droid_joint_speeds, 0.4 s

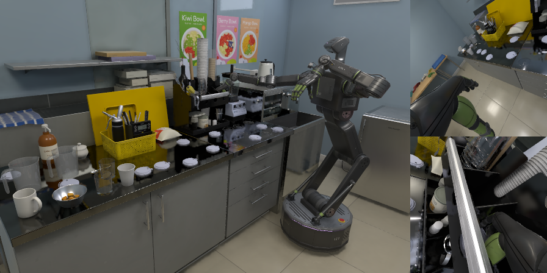R joints 73 47 -43 34 53 -58 -7, 636 -598 212, 1 -12 -99, 96 -26 4, 52, tips 14 1 124, 15 91 126, 6 44 67, -10 42 59, -21 41 54. L joints 109 62 -78 124 81 -91 61, 426 227 390, 0 0 -100, -100 0 0, 96, tips 15 12 123, 21 -106 124, 4 -106 125, -13 -107 122, -28 -104 102. Torso joints 472. Base. Camera 1382 1591 707, -26 -91 -33, -96 27 2

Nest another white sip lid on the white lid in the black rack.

[0.00, 0.01, 0.00, 0.01, 0.00, 0.00, 0.01, 0.30, 0.002, -0.022, 0.000, 0.000, 0.027, -0.003, 0.000, 0.000, 0.015, 0.000, 0.001, 0.004, -0.001, -0.004, 0.006, 0.00, 0.00, 0.00, 0.00, 0.00, 0.00, 0.00, 0.00, 0.000, 0.000, 0.000, 0.000, 0.000, 0.000, 0.000, 0.000, 0.000, 0.000, 0.000, 0.000, 0.000, 0.000, 0.000, 0.000, 0.000, 0.000, 0.000]
